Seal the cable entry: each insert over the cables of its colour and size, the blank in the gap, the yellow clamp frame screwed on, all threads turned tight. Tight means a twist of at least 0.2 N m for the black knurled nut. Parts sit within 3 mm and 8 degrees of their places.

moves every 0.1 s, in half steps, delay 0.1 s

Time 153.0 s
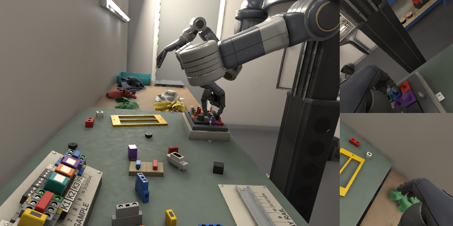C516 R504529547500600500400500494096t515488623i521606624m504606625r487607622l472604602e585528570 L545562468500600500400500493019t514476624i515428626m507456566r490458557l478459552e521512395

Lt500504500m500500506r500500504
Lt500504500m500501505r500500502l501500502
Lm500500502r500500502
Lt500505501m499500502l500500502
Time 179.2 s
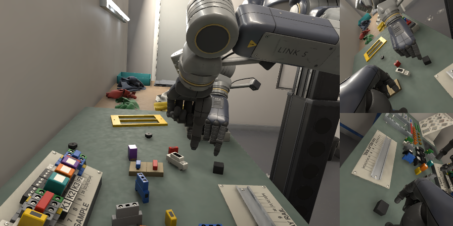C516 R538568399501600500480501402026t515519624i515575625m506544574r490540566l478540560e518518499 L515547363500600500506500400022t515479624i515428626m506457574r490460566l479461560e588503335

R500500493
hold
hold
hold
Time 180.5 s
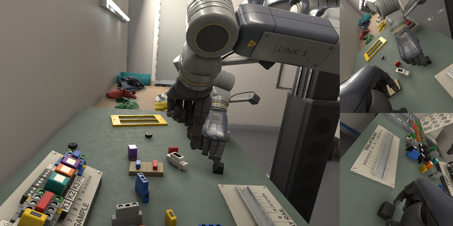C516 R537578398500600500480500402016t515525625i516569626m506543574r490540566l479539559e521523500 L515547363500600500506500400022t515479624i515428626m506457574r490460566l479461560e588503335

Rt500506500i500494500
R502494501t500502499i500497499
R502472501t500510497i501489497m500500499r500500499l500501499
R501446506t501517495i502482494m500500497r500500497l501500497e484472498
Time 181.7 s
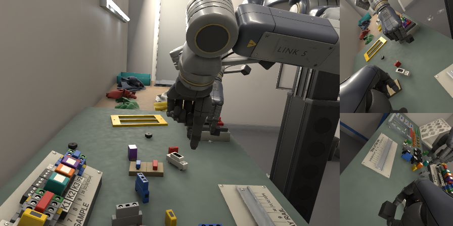C516 R537559423500600499487499401010t515529624i517565626m506544567r490540560l479540554e516516524 L515547363500600500506500400022t515479624i515428626m506457574r490460566l479461560e588503335

R498494603501490498500t503522493m500500497l500501498e530478610
R498494603500490500500e539470612
R498492603500492500500m500501498r499501499e549462612
R498492603501492498500
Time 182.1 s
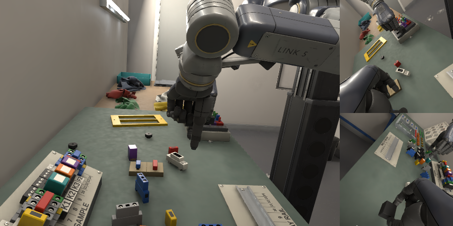C516 R536557447500600499495499400010t515529624i517565626m506544564r490541557l479540552e526509554 L515547363500600500506500400022t515479624i515428626m506457574r490460566l479461560e588503335

R498492603501490498500
R498492603500490500500r500501499l500501499
R499494602500490500500
R499496599501492498500
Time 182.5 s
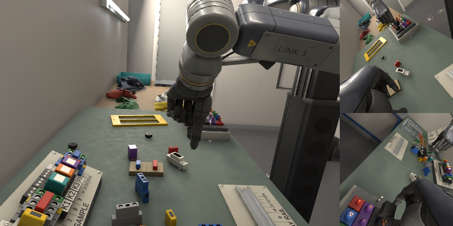C516 R535556470500600499502499400011t515529624i517565626m506545563r490542556l478541551e545499575 L515547363500600500506500400022t515479624i515428626m506457574r490460566l479461560e588503335

R497500580501494498500
R498504559500494500500e558480526
R500506530t504521493r500501500
R500502510
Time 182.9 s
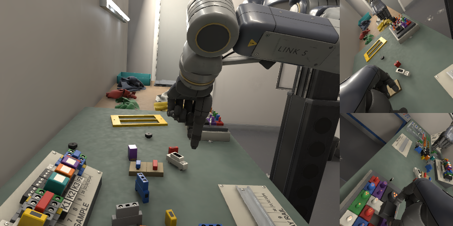C516 R535556485500600499507499400011t515529624i517565626m506545563r490542556l478541551e559494582 L515547363500600500506500400022t515479624i515428626m506457574r490460566l479461560e588503335

hold
R502500501
hold
R502504501502502501500
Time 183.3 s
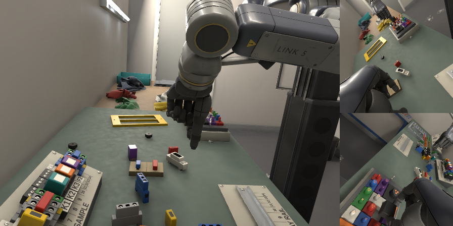C516 R535556486500600499507499400011t516529624i517565626m506545563r490543556l478541551e559494582 L515547363500600500506500400022t515479624i515428626m506457574r490460566l479461560e588503335

R502508501502506501500
R502512501500504500500
R502514501
R502516501
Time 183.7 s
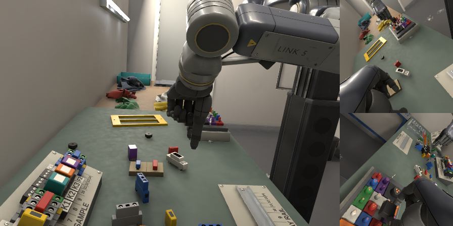C516 R535558486500600500504500400011t516529624i517565626m506545563r490543556l478541551e559495582 L515547363500600500506500400022t515479624i515428626m506457574r490460566l479461560e588503335

R502516501
R502516501
R502516501
R502514501
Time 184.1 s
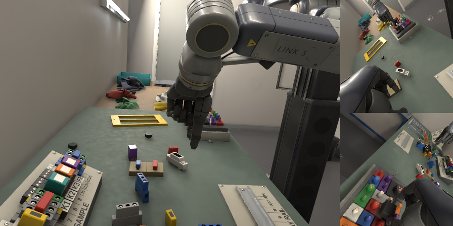C516 R535562486500600500504500400011t516529624i517565626m506545563r490543556l478541551e560497582 L515547363500600500506500400022t515479624i515428626m506457574r490460566l479461560e588503335

R502514501t502516496i501484495
R502510501t501505499i500494499
Rt500499500i500501500
Rt501498500i501502500
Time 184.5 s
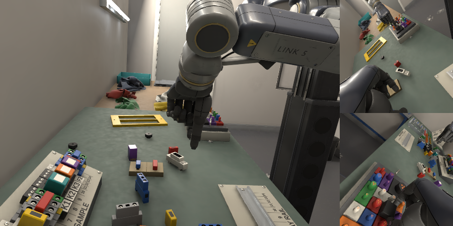C516 R534565486500600500505500400012t516528624i516566626m506545563r490543556l478541551e560498582 L515547363500600500506500400022t515479624i515428626m506457574r490460566l479461560e588503335

Rt501496500i501503500
Rt501495500i501503500
hold
Rt501495500
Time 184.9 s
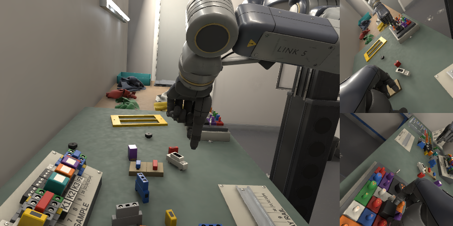C516 R534565486500600500504500400015t515527624i517569626m506545563r490543556l478541551e560498582 L515547363500600500506500400022t515479624i515428626m506457574r490460566l479461560e588503335

Ri500502500
Rt502497501i500502500
hold
Rt503497501i500502500
Ri500502500
